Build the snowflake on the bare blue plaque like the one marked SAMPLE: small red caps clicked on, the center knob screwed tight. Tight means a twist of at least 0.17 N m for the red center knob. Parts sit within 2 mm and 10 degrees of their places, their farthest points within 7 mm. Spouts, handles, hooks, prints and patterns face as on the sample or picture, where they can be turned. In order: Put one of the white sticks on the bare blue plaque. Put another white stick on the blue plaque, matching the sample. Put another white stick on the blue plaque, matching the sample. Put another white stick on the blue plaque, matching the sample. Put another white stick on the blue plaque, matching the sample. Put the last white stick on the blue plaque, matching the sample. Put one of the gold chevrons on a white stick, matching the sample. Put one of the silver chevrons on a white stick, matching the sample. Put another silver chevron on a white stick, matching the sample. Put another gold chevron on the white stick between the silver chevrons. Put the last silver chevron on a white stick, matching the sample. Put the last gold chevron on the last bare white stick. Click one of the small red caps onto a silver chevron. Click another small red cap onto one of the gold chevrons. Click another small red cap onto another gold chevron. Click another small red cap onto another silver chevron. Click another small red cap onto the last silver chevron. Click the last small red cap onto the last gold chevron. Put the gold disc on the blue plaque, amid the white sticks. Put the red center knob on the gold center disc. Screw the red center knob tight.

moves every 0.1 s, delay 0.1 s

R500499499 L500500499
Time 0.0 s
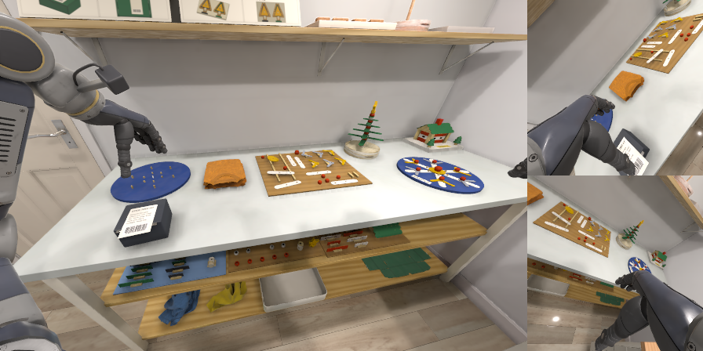C531 R611538305500600500515500599096t515488623i521606624m504606625r487607622l472604602e625548236 L430544344500600500485500401096t515512623i521394624m504394625r487393622l472396602e386554293 E508533

R500498499 L500498499
R499493499e500494501 L500493499e500493500
R499486499e500487500 L499486499e500487500
R499480498e500481500 L499480498e500481501
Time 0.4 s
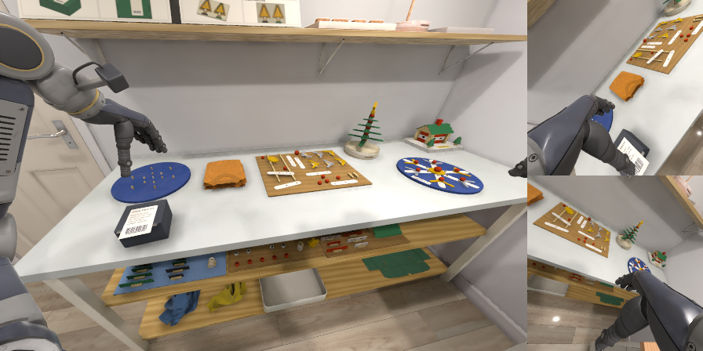C531 R611538305500600500514500599096t515488623i521606624m504606625r487607622l472604602e624547236 L430543344500600500485500401096t515512623i521394624m504394625r487393622l472396602e386554293 E508533

R500476498e500477501 L499476498e501477501
R500473499e499475502 L500473499e501474501
R500476499e499477502 L500476499e501477501
R500480499e500481501 L500480499e501481501
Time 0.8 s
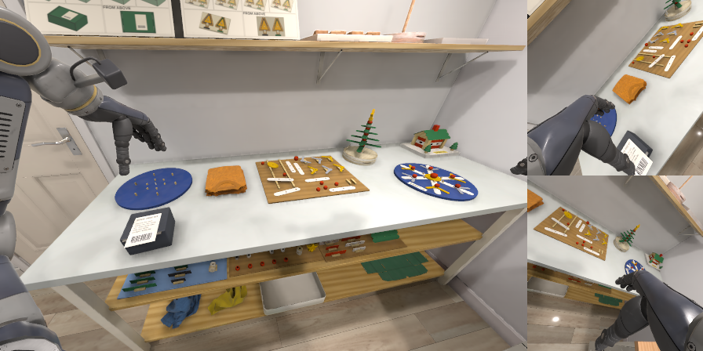C531 R611536305500600500515500599096t515488623i521606624m504606625r487607622l472604602e624546236 L430542344500600500485500401096t515512623i521394624m504394625r487393622l472396602e386552294 E508533

R500481499e500482500 L499481499e500482501
R499482499e500482500 L499481499e500482500
R499482498e500483500 L499482499e500483500
R500482498e500483501 L500483499e500483500
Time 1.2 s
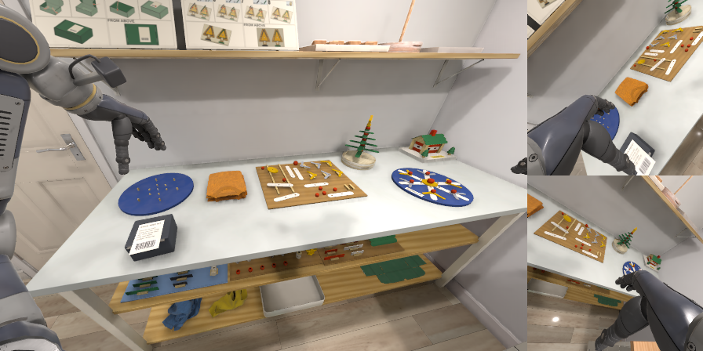C531 R611536305500600500514500599096t515488623i521606624m504606625r487607622l472604602e624546236 L430542344500600500485500401096t515512623i521394624m504394625r487393622l472396602e386552294 E508533

R500483499e500483501 L500483499e500483500
R499484499e500484500 L500484499e500484500
R499484499e500484500 L500484499e500485501
R500482499e500483501 L499482498e500483501
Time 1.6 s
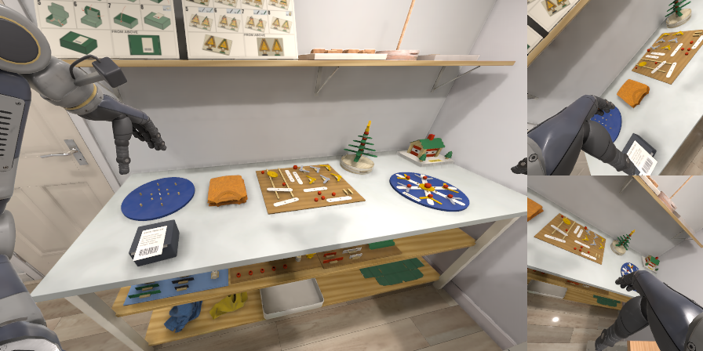C531 R611536305500600500515500599096t515488623i521606624m504606625r487607622l472604602e624546236 L430542344500600500485500401096t515512623i521394624m504394625r487393622l472396602e386552293 E508533

R500482499e500482501 L499481498e500482500
R500482499e500483501 L500482499e500483500
R500483498e500483501 L500484499e500484501
R499486499e501486499 L500487499e499486500
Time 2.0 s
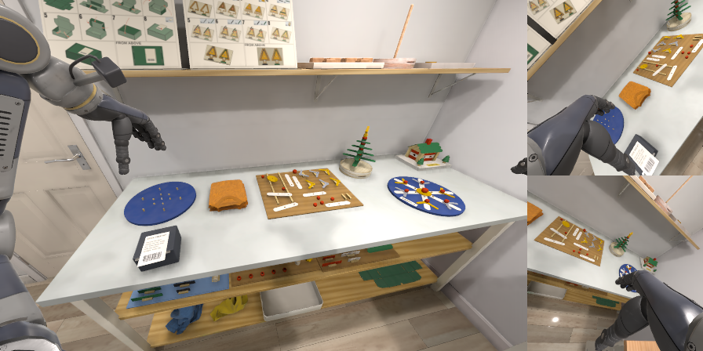C531 R611536305500600500514500599096t515488623i521606624m504606625r487607622l472604602e624546236 L430542344500600500485500401096t515512623i521394624m504394625r487393622l472396602e386553293 E508533

R499492499e501491499 L499492499e499492499
hold
hold
R500499499
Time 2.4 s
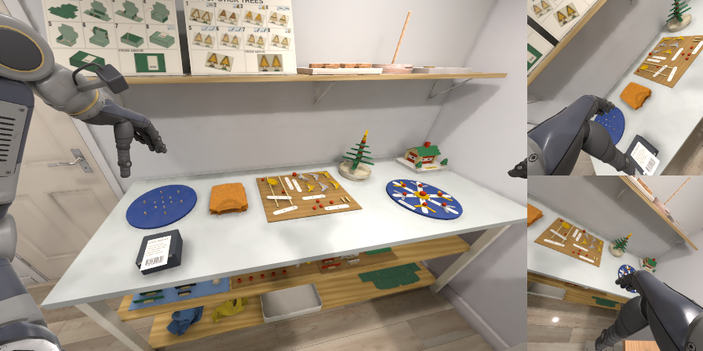C531 R611538305500600500515500599096t515488623i521606624m504606625r487607622l472604602e625547235 L429544344500600500485500401096t515512623i521394624m504394625r487393622l472396602e386554293 E508533

hold
L500499498
Rm500498500
Ri498500500m500481499r500489501l500498501
Ri496500500m500456485r500458494l502476507
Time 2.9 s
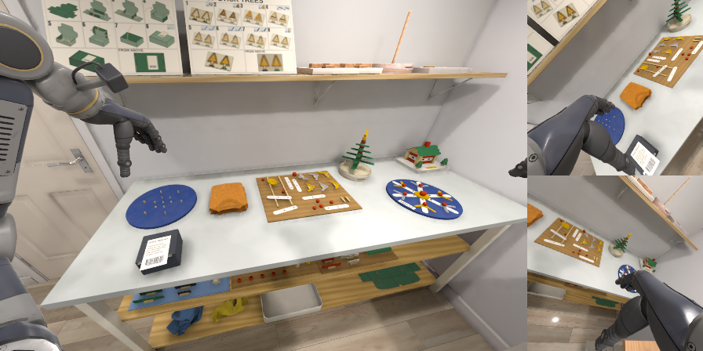C531 R611538305500600500515500599096t515488623i521606624m504600625r487604622l472604603e624547235 L430543344500600500485500401096t515512623i521394624m504394625r487393622l472396602e386554293 E508533

Ri495500500m502446462r502437467l506446496
Rm502461457r503451448l507440468
Ri498500500m502484470l505463455
Rl501490466
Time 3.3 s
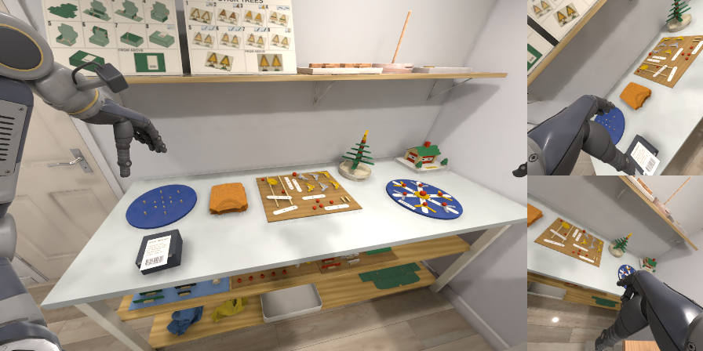C531 R611538305500600500515500599071t515488623i516604624m506544581r490540574l479538576e624547235 L430543344500600500485500401096t515512623i521394624m504394625r487393622l472396602e386554293 E508533

Rm500499494l500500486
Rt500501500i500499500m500500496r500501495l500501494
R496501500t500509501i500491501m500500497
R492504502500499500500t500514501i500488501e500499498
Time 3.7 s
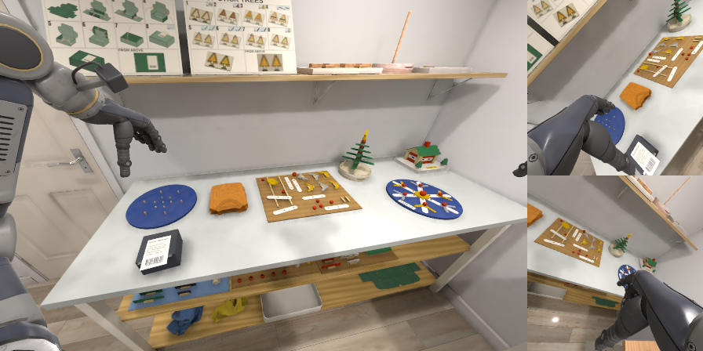C531 R610538306500600500515500599067t515491624i515602625m506544575r490540567l479539560e624547236 L430543344500600500485500401096t515512623i521394624m504394625r487393622l472396602e386554293 E508533

R483510505500497500500t500514499i500485495e500499499
R473515509500496500500t500512493i500486489e501502499
R464520513501495500500t500513485i500487483e500500502
R458524515500494500500t501510485i501489488e500500506
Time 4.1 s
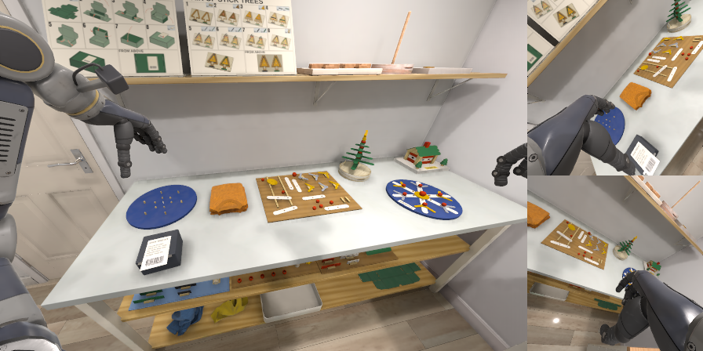C531 R600545310501600500509500600037t515510617i516581613m506544574r490540566l479539560e625548235 L430544344500600500485500401096t515512623i521394624m504394625r487393622l472396602e386554293 E508532

R455526516500493500500t501511489i501491494e500501512
R455526516500494501500t500504495i500497499e500503518
R456526516500494501500t500502498i500497500e499503522
R456526516501493500500t500501500e497503527
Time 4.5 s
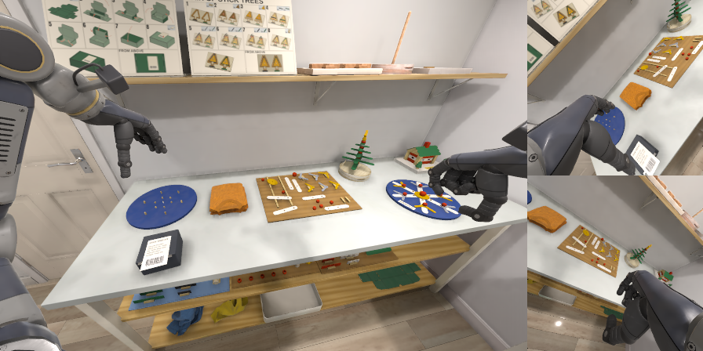C531 R580557318500600499499501600025t516519606i516573608m506544574r490540566l479539560e624548242 L430544344500600500485500401096t515512623i521394624m504394625r487393622l472396602e386554293 E508533

R457525516501493500500t500507499i501493498m500500498r500500498l500501498e495507534
R457525516500494501500t500501500i500498499m500499500r500500499l500501500
R457526516500494501500t501506499i501494498m500500498r500500498l500500499
R456526516501494500500t500499500i499503501m500500501r500500501l501500501
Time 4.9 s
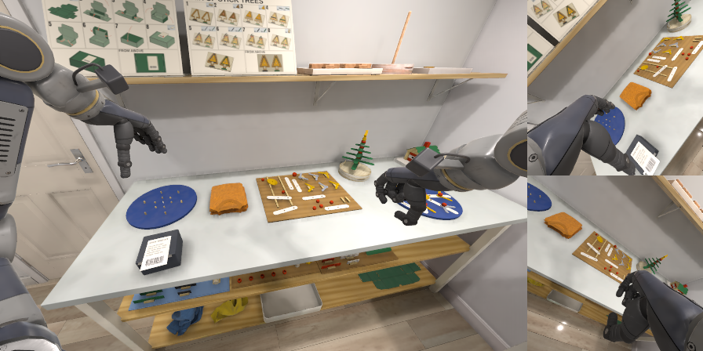C531 R562568325500600499489501599018t516523606i517568606m506543573r490540565l478539559e622551257 L430544344500600500485500401096t515512623i521394624m504394625r487393622l472396602e386554293 E508533

R456525515501494500500
R457525515500494500500t500498501e485501534
R457525516500494500500e483501534
R457525516501494500500e481504534
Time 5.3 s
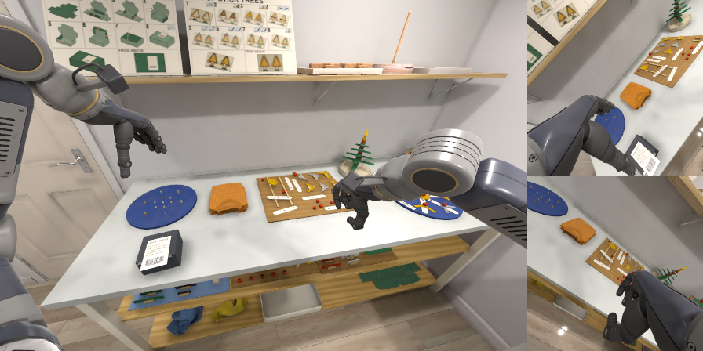C531 R542579333501600499480501598020t517522606i517571607m506543574r490540566l479539560e615551272 L430544344500600500485500401096t515512623i521394624m504394625r487393622l472396602e386554293 E508533

R457525516501493501500e477506534
R457525516501493500500
R458525516501494500500
R458526516500494501500
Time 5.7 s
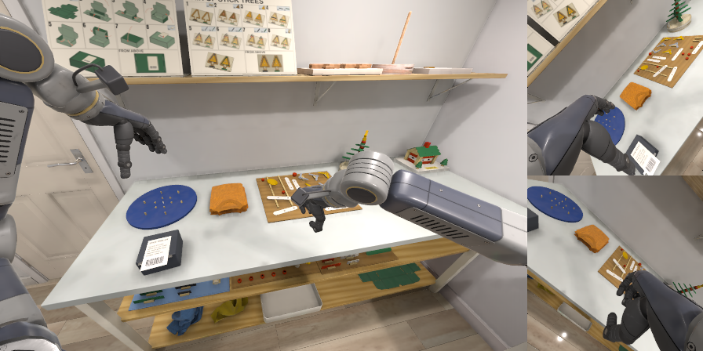C531 R523591340501600500470500595020t517522607i517571607m506544574r490540566l479539560e604554287 L430544344500600500485500401096t515512623i521394624m504394625r487393622l472396602e386554293 E508533

R457525516500494501500e469511528
R457525516501494500500e467510526
R458525516501494500500e467511523
R458525516501494500500e465512521
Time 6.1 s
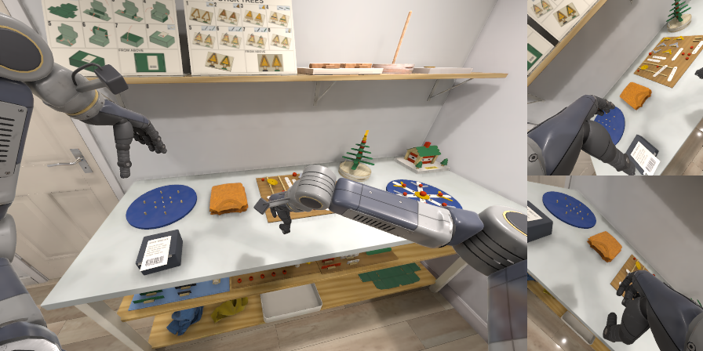C531 R504602348501600499461501592020t517522607i517571607m506544574r490540566l479539560e590558299 L430544344500600500485500401096t515512623i521394624m504394625r487393622l472396602e386554293 E508532

R458525516501494501500e464515519
R458525516501493501500e463515516
R458525516500493500500e460515514
R458525517500494500500e459517511
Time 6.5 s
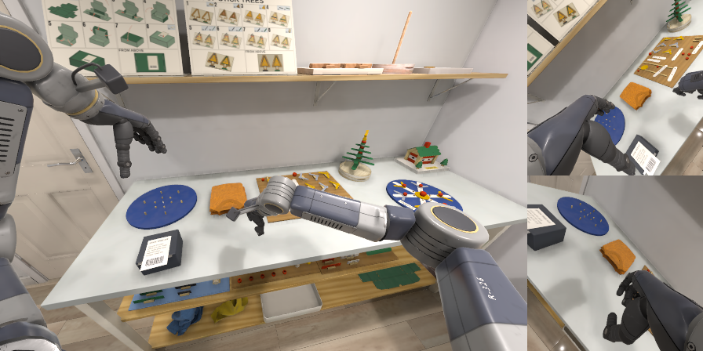C531 R485614355501600499452501588020t517522607i517571607m506544574r490540566l479539560e573564306 L430544344500600500485500401096t515512623i521394624m504394625r487393622l472396602e386554293 E508533

R457525517501494501500e456516509
R457526517501494501500e457514505
R460524516501494501500
R465521515501495501500
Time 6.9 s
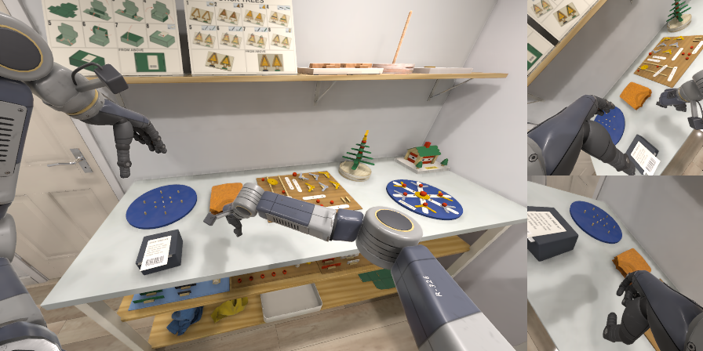C531 R466625362501600500444501583020t517522607i517571607m506544574r490540566l479539560e554571309 L430544344500600500485500401096t515512623i521394624m504394625r487393622l472396602e387554293 E508533

R473516511501496501500
R483510507
R493504504501499501500
hold
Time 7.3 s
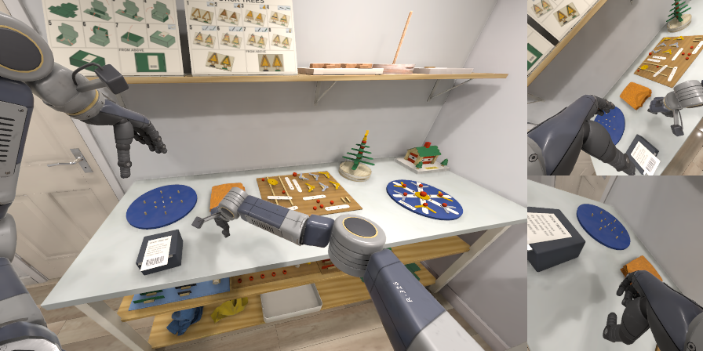C531 R458631366500600500441500580020t517522607i517571607m506544574r490540566l479539560e544574308 L430544344500600500485500401096t515512623i521394624m504394625r487393622l472396602e387554293 E508533

R502499499500500500500
hold
hold
B503499497
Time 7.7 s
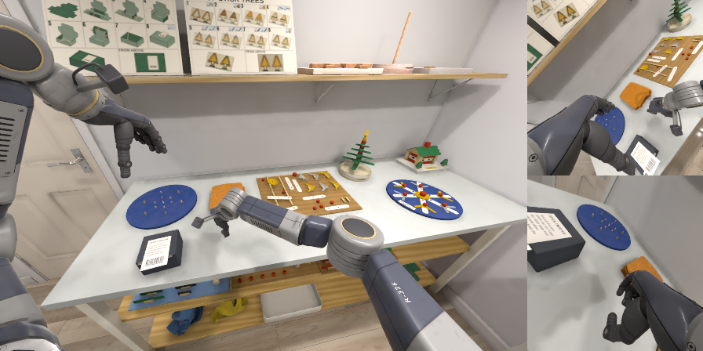C531 R458631366500600500441500580020t517522607i517571607m506544574r490540566l479539560e543574308 L430544344500600500485500401096t515512623i521394624m504394625r487393622l472396602e387554293 E508533

B511496491
B522491482
B533486473
B541483465
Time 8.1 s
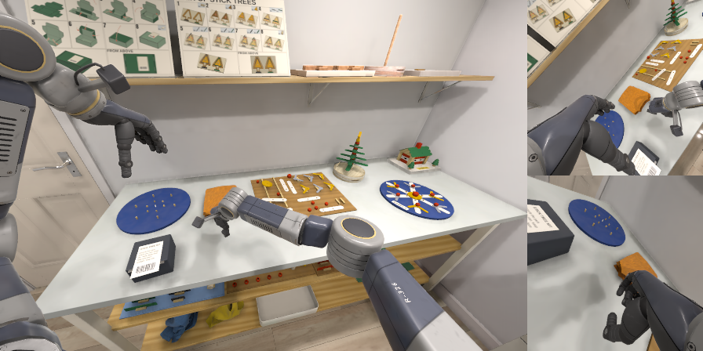C531 R459631367501600501441500581020t517522607i517571607m506544574r490540566l479539560e545575310 L431544345500600500485500401096t515512623i521394624m504394625r487393622l472396602e388554295 E508533

B547480461
B549479459
R499498497 B549479459
B546480460
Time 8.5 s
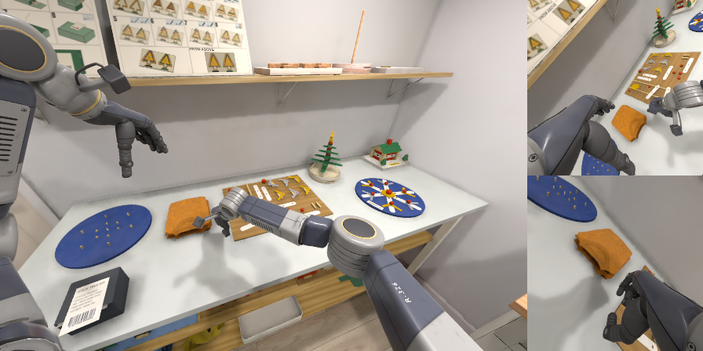C531 R458631366500600500441500581020t517522607i517571607m506544574r490540566l479539560e543574307 L430544344500600500485499401096t515512623i521394624m504394625r487393622l472396602e387554292 E508533

B541482465
B533486471
B524490479
B514495488
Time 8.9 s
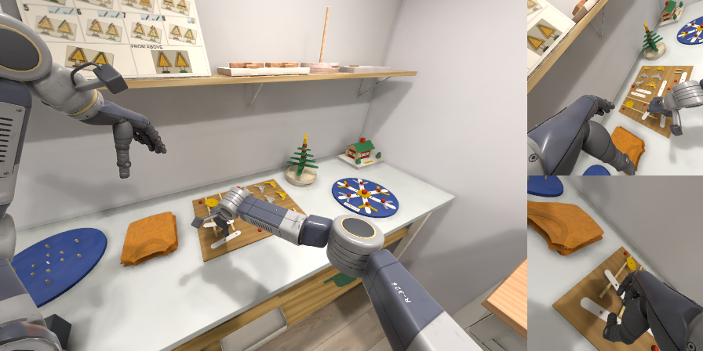C531 R457631366500600500441500581020t517522607i517571607m506544574r490540566l479539560e542574307 L429544343500600499485499401096t515512623i521394624m504394625r487393622l472396602e385554291 E508533

hold
hold
hold
hold
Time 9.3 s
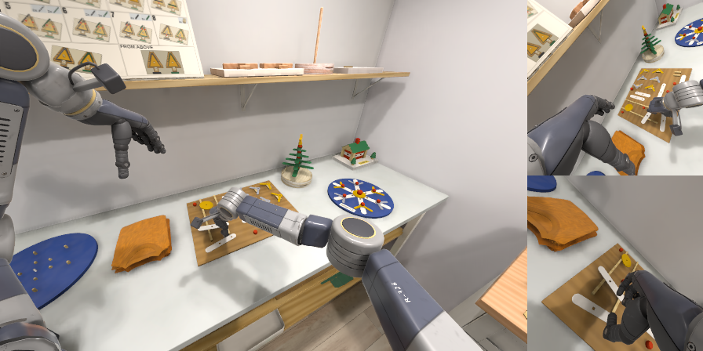C531 R458630366500600500441500580020t517522607i517571607m506544574r490540566l479539560e544574309 L430544343500600500485500401096t515512623i521394624m504394625r487393622l472396602e387554293 E508533

hold
hold
hold
hold
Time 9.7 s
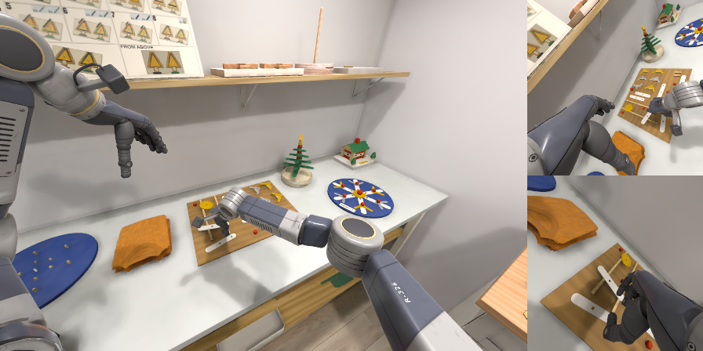C531 R458631366500600500441500581020t517522607i517571607m506544574r490540566l479539560e543574308 L430544344500600500485500401096t515512623i521394624m504394625r487393622l472396602e386554292 E508533

hold
hold
E507506
E529525
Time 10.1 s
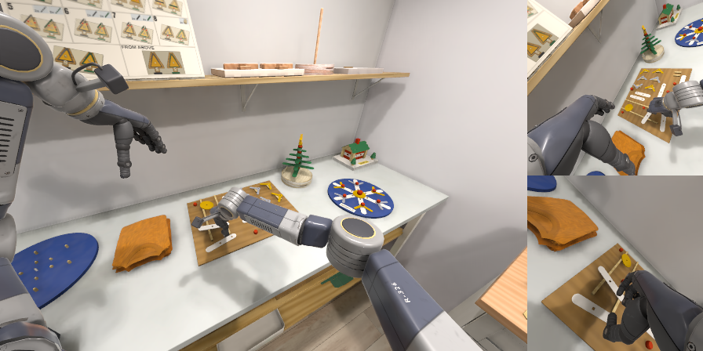C531 R458631367500600500441500581020t517522607i517571607m506544574r490540566l479539560e544574308 L430544344500600500485500401096t515512623i521394624m504394625r487393622l472396602e387554293 E508533

E558550
E580569
E583572
E564555
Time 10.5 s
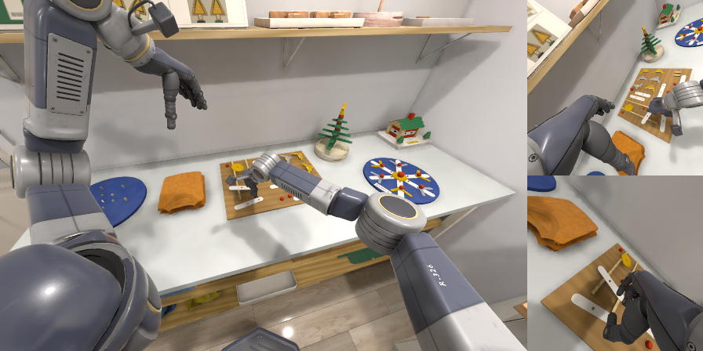C546 R498626375500600500466500594020t517522607i517571607m506544574r490540566l479539560e563570295 L465539361500600500458500409096t515512623i521394624m504394625r487393622l472396602e409549325 E525547

hold
hold
hold
hold
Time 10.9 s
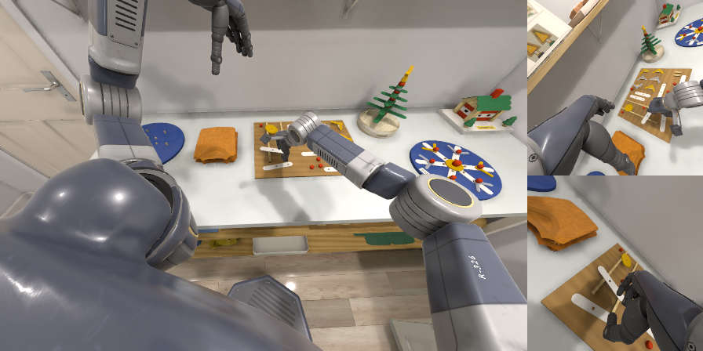C552 R516625376500600500478500598020t517522607i517571607m506544574r490540566l479539560e571568288 L481538366500600500447500415096t515512623i521394624m504394625r487393622l472396602e421548337 E532553

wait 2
R500500498
R500505499
R500511499
R500517499
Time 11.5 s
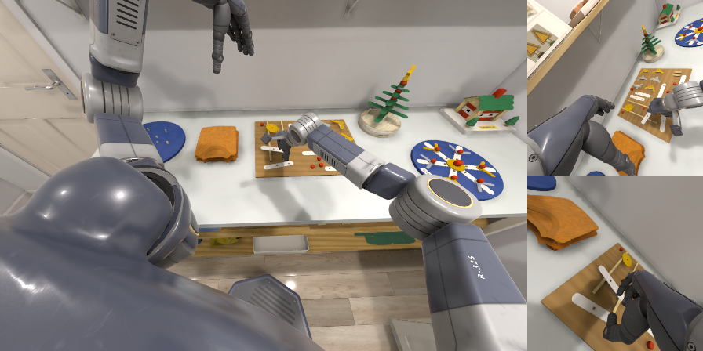C552 R516627376500600500478500598020t517522607i517571607m506544574r490540566l479539560e570570288 L481538366500600500447500416096t515512623i521394624m504394625r487393622l472396602e421548337 E532553

R500521499
R499519499
R499513499
R500506499
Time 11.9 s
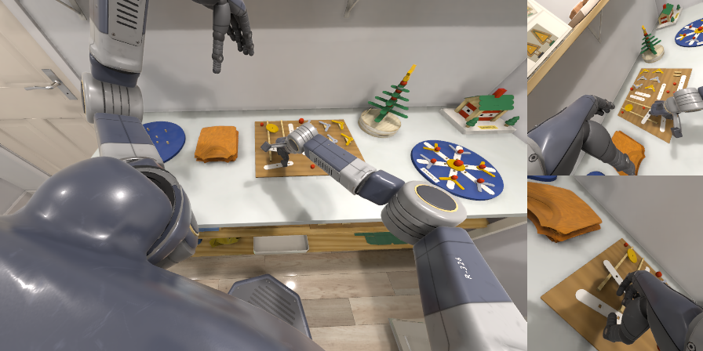C552 R516635376500600500478500598020t517522607i517571607m506544574r490540566l479539560e568574287 L481538366500600500447500416096t515512623i521394624m504394625r487393622l472396602e421548337 E532553

hold
hold
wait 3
R501498497
hold
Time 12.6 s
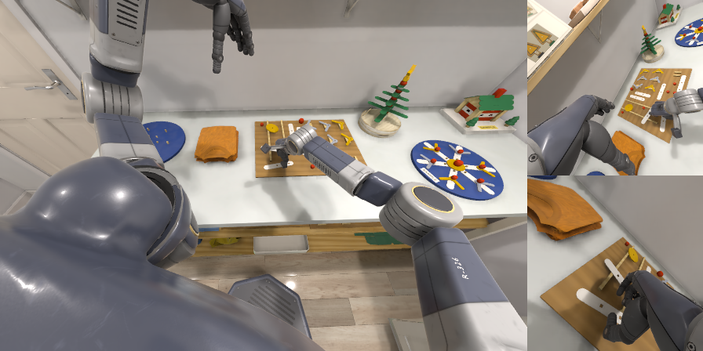C552 R516636376500600500478500598020t517522607i517571607m506544574r490540566l479539560e568574287 L481538366500600500447500416096t515512623i521394624m504394625r487393622l472396602e421548337 E532553

hold
hold
R499502498
R499506498500499500500
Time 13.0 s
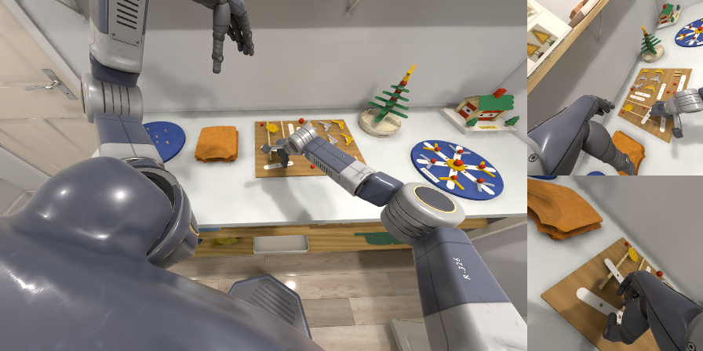C552 R516636376500600500478500598020t517522607i517571607m506544574r490540566l479539560e568574287 L481538366500600500447500416096t515512623i521394624m504394625r487393622l472396602e421548337 E532553

R499511497
R499513497
R499513497
R499510498
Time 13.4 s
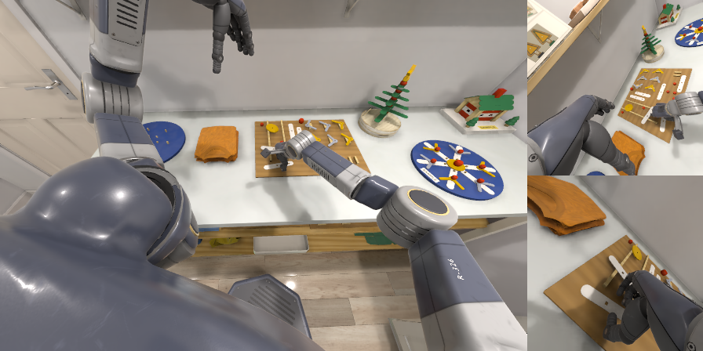C552 R515641375500600500478500597020t517522607i517571607m506544574r490540566l479539560e567577286 L481538366500600500447500416096t515512623i521394624m504394625r487393622l472396602e421548337 E532553

R499506499
R500503499e498498500
hold
hold
